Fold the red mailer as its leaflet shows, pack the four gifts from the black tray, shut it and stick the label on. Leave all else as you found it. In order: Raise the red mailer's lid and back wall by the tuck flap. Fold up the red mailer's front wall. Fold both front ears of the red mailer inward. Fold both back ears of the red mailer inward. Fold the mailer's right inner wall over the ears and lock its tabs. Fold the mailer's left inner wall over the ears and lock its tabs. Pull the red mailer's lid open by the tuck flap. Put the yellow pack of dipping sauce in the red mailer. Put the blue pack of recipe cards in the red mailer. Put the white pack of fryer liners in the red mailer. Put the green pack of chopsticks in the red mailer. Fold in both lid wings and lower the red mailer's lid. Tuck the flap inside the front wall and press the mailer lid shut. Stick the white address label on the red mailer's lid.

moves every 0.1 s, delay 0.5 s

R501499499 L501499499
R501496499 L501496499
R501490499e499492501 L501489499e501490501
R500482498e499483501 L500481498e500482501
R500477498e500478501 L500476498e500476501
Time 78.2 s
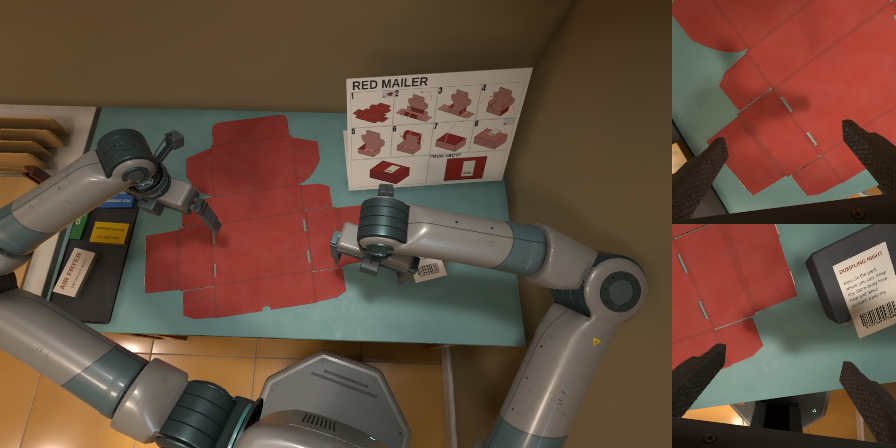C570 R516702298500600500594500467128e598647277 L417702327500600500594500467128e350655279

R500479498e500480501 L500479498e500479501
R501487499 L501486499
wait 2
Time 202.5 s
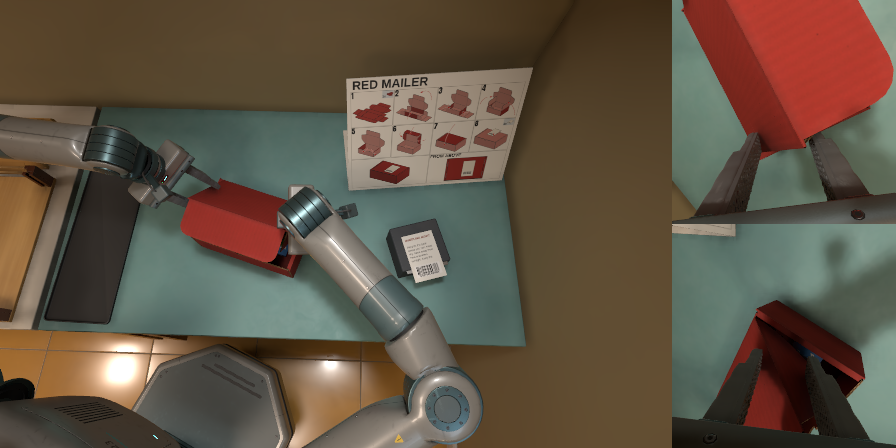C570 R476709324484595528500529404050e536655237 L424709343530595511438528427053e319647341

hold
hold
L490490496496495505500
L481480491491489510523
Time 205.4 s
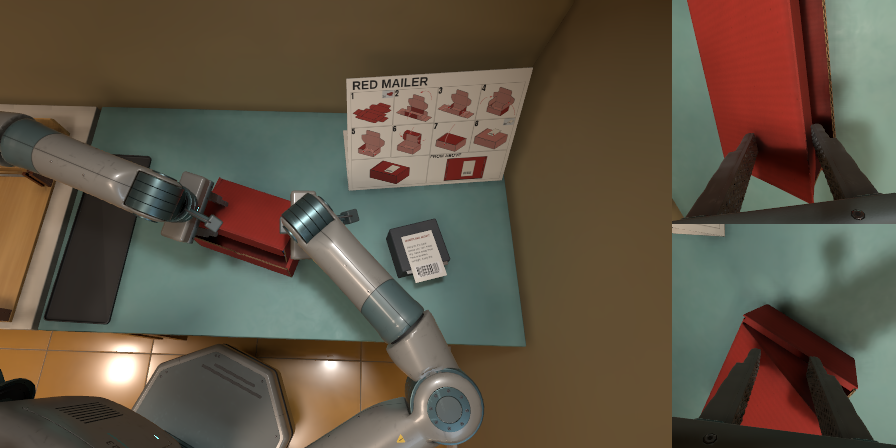C570 R477712323484595527500528404052e537658237 L431711330509596525468526409061e344632336

R519488491502499500500 L495503492494500502500
R538479482504499499500 L492506486490501503522
R556481473508498499500 L491511482486500505500
R560493468512497499496e529514431 L493515483486500505510
R562504467514497499500e528520422 L494519486487500505500
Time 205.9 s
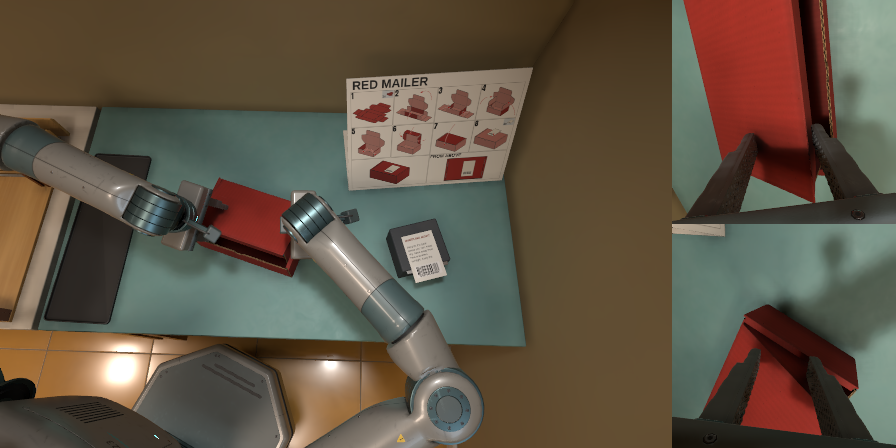C570 R477712324484595527500528404052e537658237 L430713330510595529469530410061e345632336

R562507466514497499496 L496520490489500504500
R561506466514497498500 L497514494
R561506465514497498500 L498504499496500501500
R561505466514497498500 L496482507
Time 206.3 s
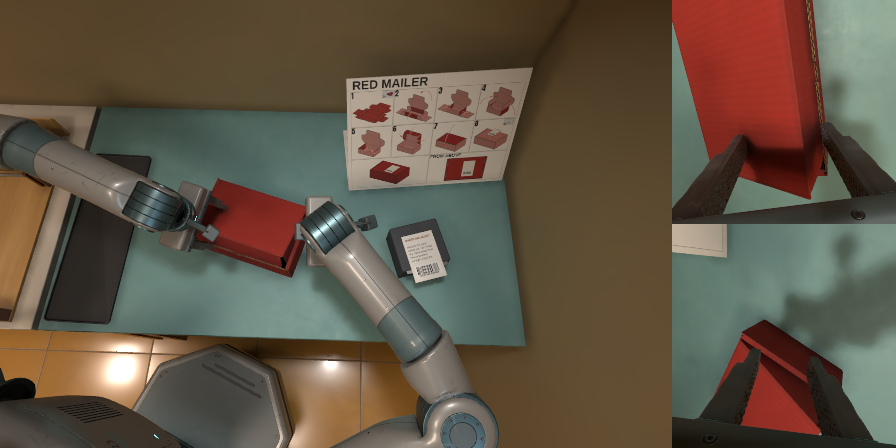C570 R488707319484594531502532405052e542658226 L429714326507598521467522408084e344634337

R561506465514497498495 L493464517498500501489
R561505466514497498500 L489457534497500501500e483488496
R561506465514497498500 L485463548496500501474e481495498
R561505466515497499500 L483471557496500501500e483501500
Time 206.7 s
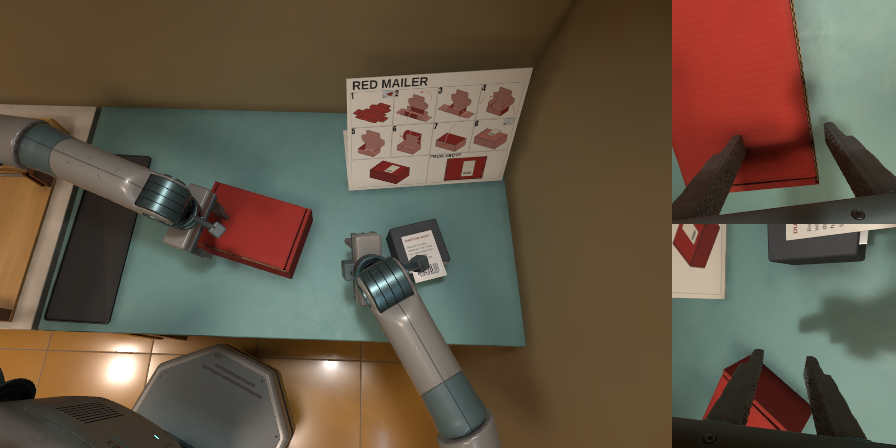C570 R512710306484586548506549413046e552668191 L427721323503600508467508406089e345639340

R559507471516497499489 L483476557496500501474e488503501
R545516492518497500500 L487484539e496504502
R529524512519498501500 L493492519499500501500e500501501
R513521518514500501500 L497498505
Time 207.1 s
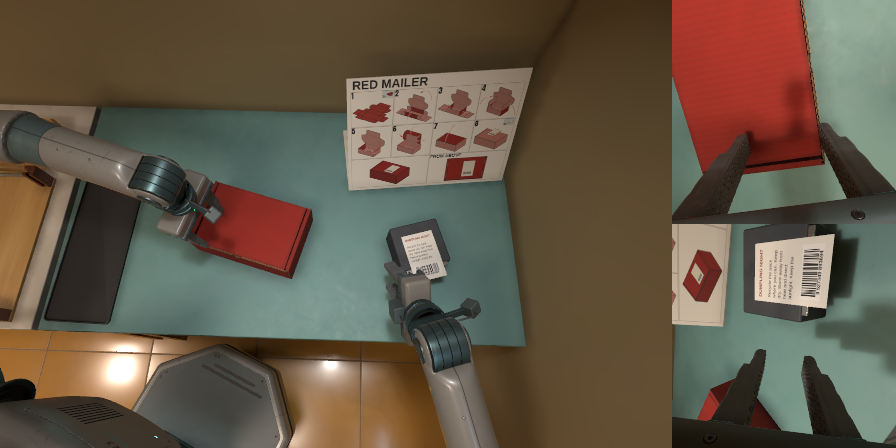C570 R532712295484578560510562422041e551673171 L426711328502600505467506406077e341637339

R505511511
hold
hold
hold
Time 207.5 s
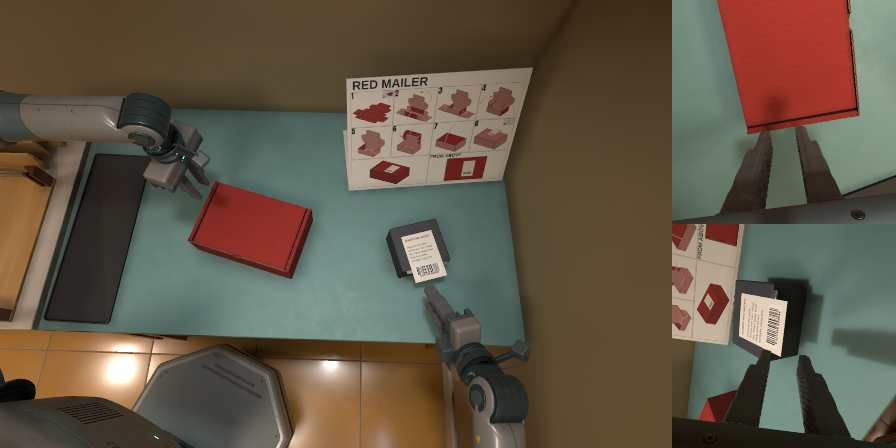C570 R552715285481565573513576436030e547676152 L421702347501600500467500406027e336637339

R499499500
hold
L498499500
R498498501 L497499500
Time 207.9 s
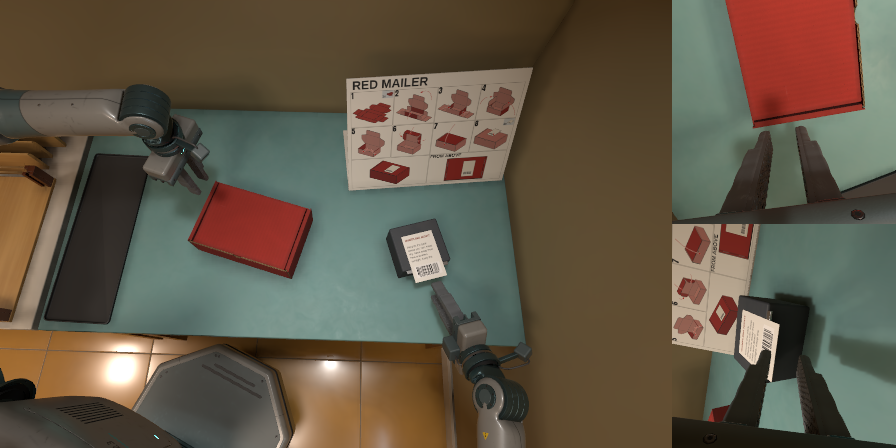C570 R556720290481556581513583446030e547678153 L420702348500600500466500406027e336637339

hold
hold
hold
hold
R496499512501500500500
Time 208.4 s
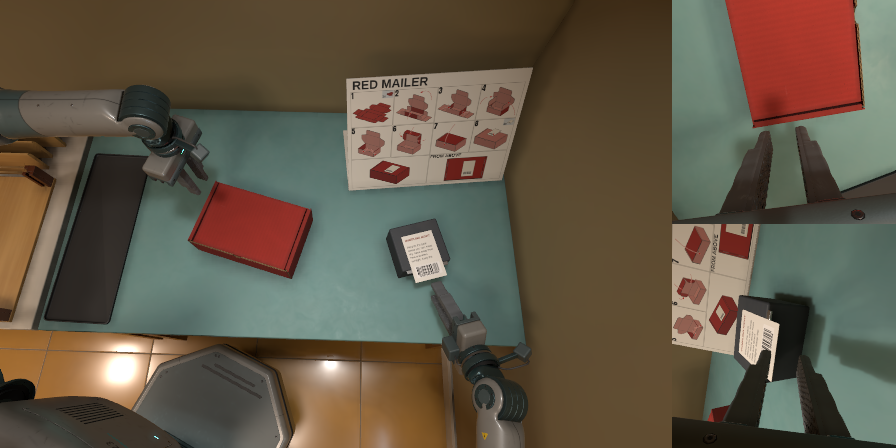C570 R556721290481556581513583446030e547678153 L420702348500600500467500406027e336637339

R493500523
R491502529502499500500
R492502526
R495499516
R497495507500501500470
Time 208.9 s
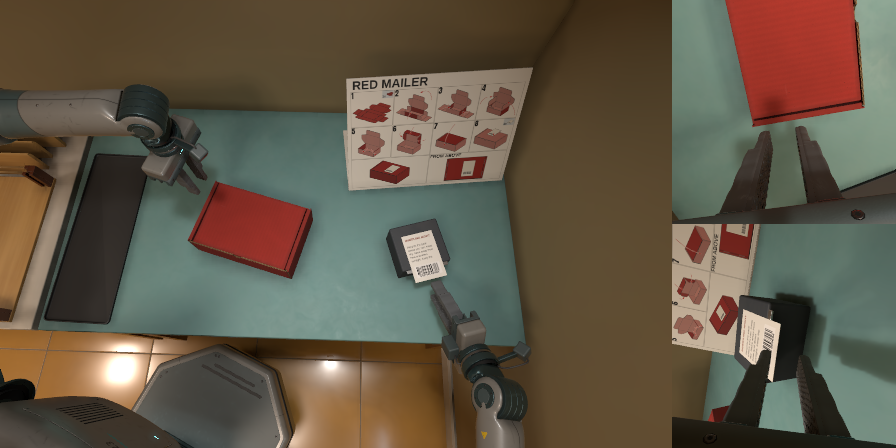C570 R555720290481556581513583446030e547678154 L420702348500600500467500406027e335637339

R498491502
R498490501
hold
R498498498
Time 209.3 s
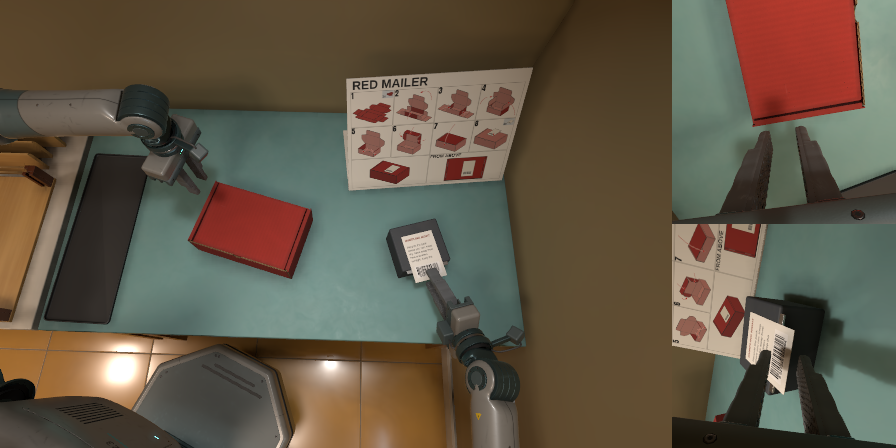C570 R553721299480554581513584447030e549679160 L420702348500600500467500406027e335637339

hold
hold
hold
R498487499498499499500
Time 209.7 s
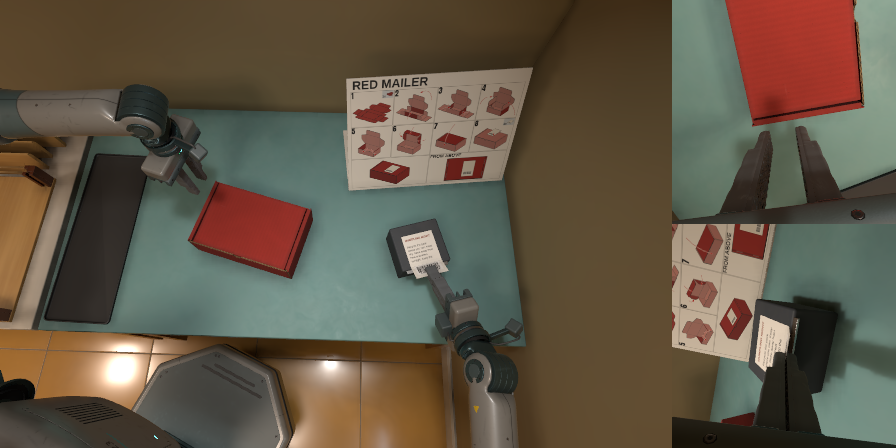C570 R553719301481554582512584448000e550679162 L420702348500600500467500406027e335637339

R498474500496499499500
R497460503
R497453505e502487513 Le502501500
R497449506499500500500
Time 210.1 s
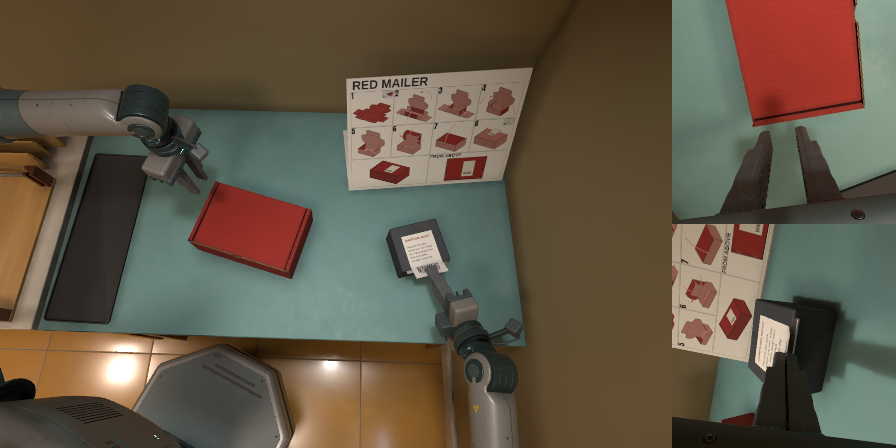C570 R553719301481554582513584447000e550679162 L420702348500600500467500406027e335637339

R498449504
R498463502
hold
hold
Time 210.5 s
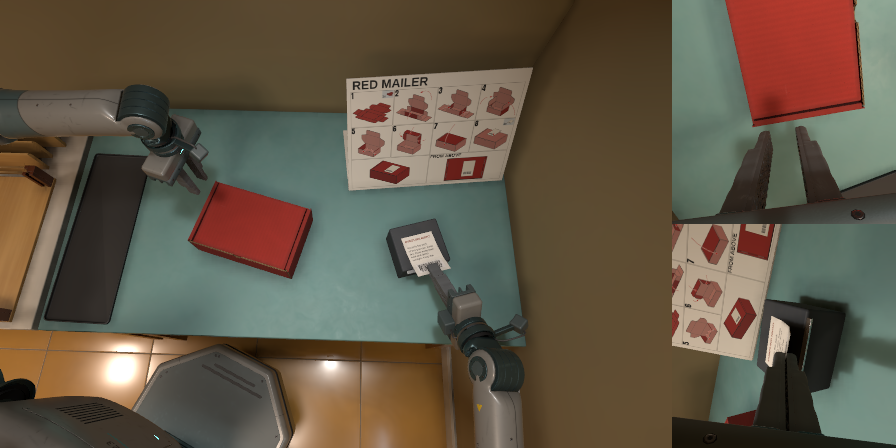C570 R553710302481557580514582445000e550676165 L420702348500600500466500406027e335637339

hold
hold
hold
hold
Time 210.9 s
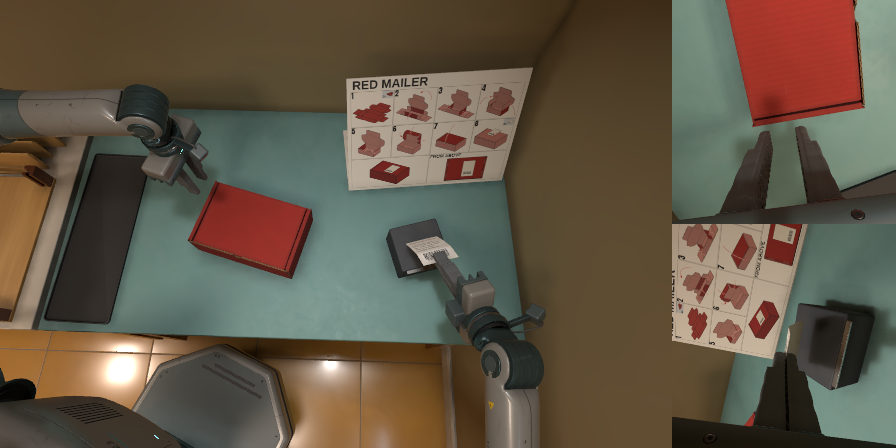C570 R552696303481558579513582444000e551673167 L420702348500600500467500406027e335637339

R498498499
hold
hold
R474499505500504500500
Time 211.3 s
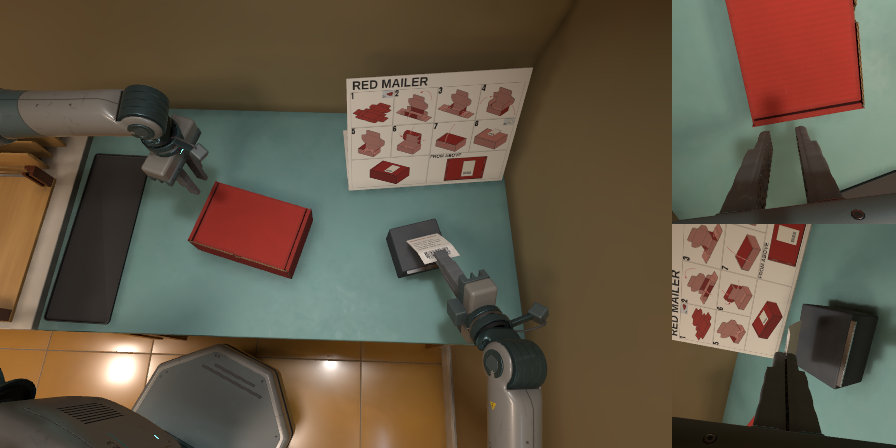C570 R552694303481558579513582444000e551672167 L420702348500600500467500406027e335637339

R449499510500508500500
R428499514500510500500
R424498515501511500500
R424498515501511500500e503490532
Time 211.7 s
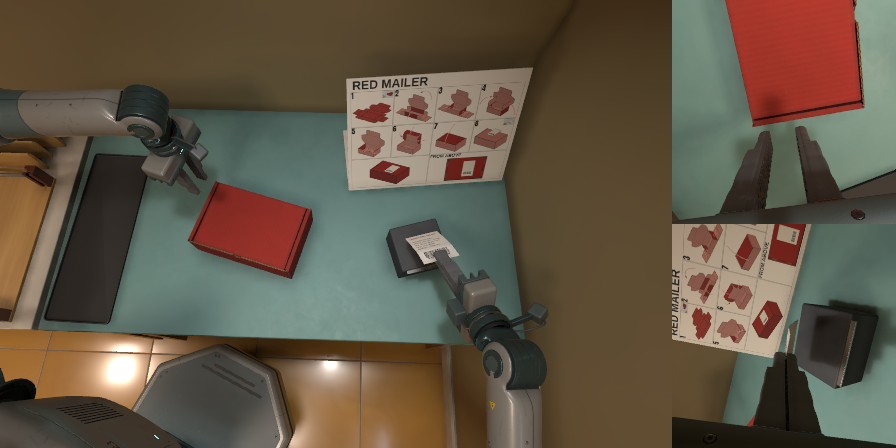C570 R552694303481557580513582444000e551672167 L420702348500600500467500406027e335637339

R426499515500511500500
R426499515500511500500
R426499516500511500500
R426499516501511501500e493487579
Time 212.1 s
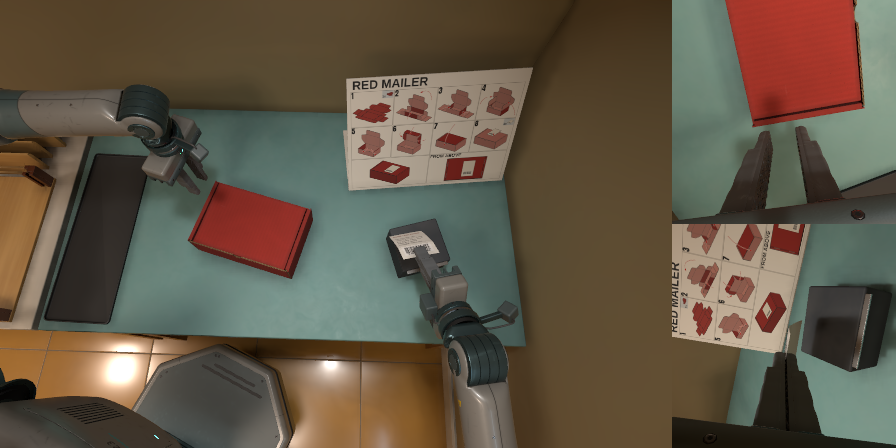C570 R539695306487558580509582443000e551672168 L420702348500600500467500406027e335637339

R426499515501511501500
R426499514500511500500
R426499514500511500500
R425499515500511500500e455481605
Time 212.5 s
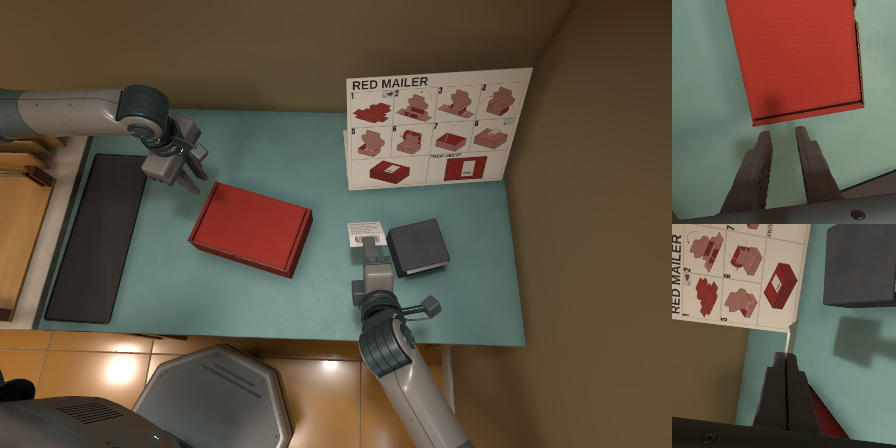C570 R509695313499558582501582442000e552668188 L420702348500600500467500406027e335637339

R426499514500511500500e443480602
R426499514500511500500e432480597
R430502512500510500500e428485585
R445510509500508500500e439488562
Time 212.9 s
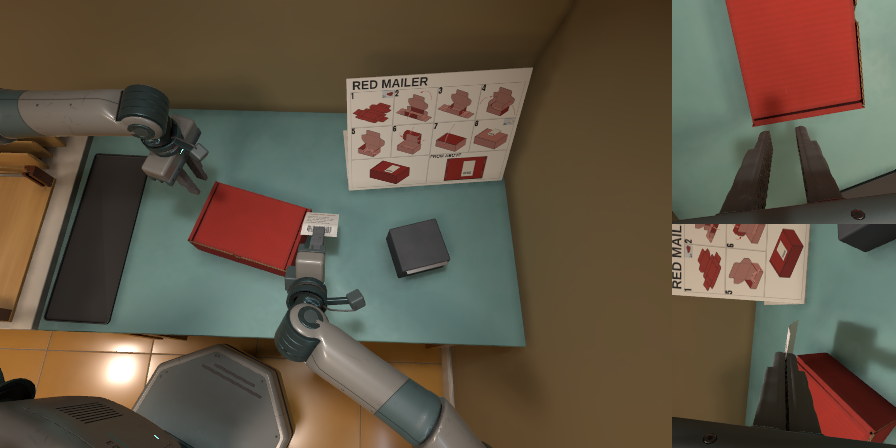C570 R484695318510558581493582443000e545662221 L420702348500600500467500406027e335637339

R464517506e457490537 L502500498
R483520502501503500500e478497519 L516502492
R494518499e492502508 L533505485500499500500
R498516492e497500503 L545507480
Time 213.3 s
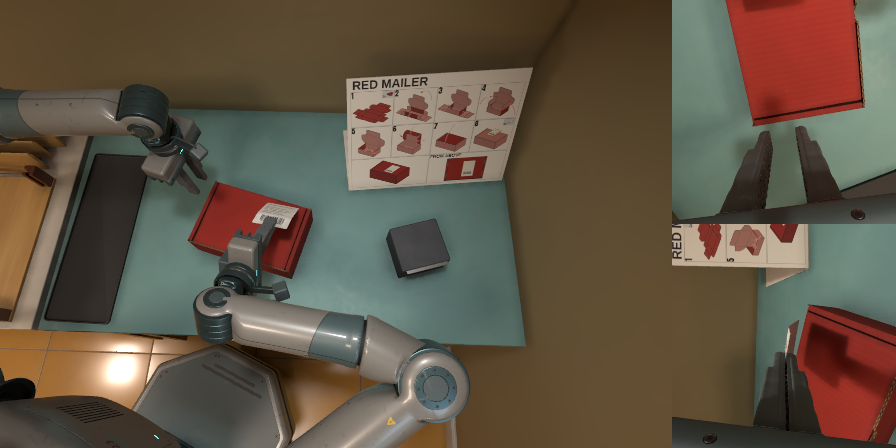C570 R461695323519558579487582444000e530656248 L420702348500600500467500406027e335636339

R498516487e495495502 L548509479500498500500
R496520485e495499504 L547511479
R495525485e494508507 L544516480
R496527490e494508507 L538525482
